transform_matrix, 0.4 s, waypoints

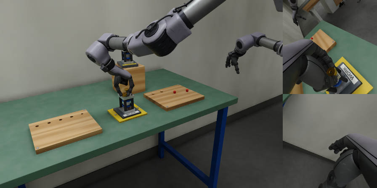R 612 -204 946, 5 -22 -97, 99 -12 7, 96, tips 15 -12 123, 26 105 124, 5 106 125, -16 106 122, -40 102 103. L 401 545 971, 1 0 -100, -7 100 0, 17, tips 15 -31 124, 22 -64 126, 5 -63 125, -12 -43 56, -28 -40 51. Base. Camera -517 721 1365, 88 -25 -40, -28 -96 -3
right matrix: 0.130 0.990 0.046 0.612 0.968 -0.117 -0.221 -0.204 -0.213 0.073 -0.974 0.946; gripper: 0.096; thumb: 0.015 -0.012 0.123; index: 0.026 0.105 0.124; middle: 0.005 0.106 0.125; ring: -0.016 0.106 0.122; little: -0.040 0.102 0.103
left matrix: -0.998 -0.069 0.012 0.401 -0.069 0.998 0.000 0.545 -0.012 -0.001 -1.000 0.971; gripper: 0.017; thumb: 0.015 -0.031 0.124; index: 0.022 -0.064 0.126; middle: 0.005 -0.063 0.125; ring: -0.012 -0.043 0.056; little: -0.028 -0.040 0.051
base: 0.000 0.000 0.000

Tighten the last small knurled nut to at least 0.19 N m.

right matrix: 0.130 0.991 0.045 0.612 0.969 -0.117 -0.218 -0.204 -0.211 0.072 -0.975 0.945
left matrix: -0.996 0.084 -0.004 0.400 0.084 0.996 -0.001 0.545 0.003 -0.002 -1.000 0.972; gripper: 0.002; thumb: 0.016 -0.046 0.120; index: 0.021 -0.053 0.123; middle: 0.005 -0.054 0.122; little: -0.028 -0.041 0.050
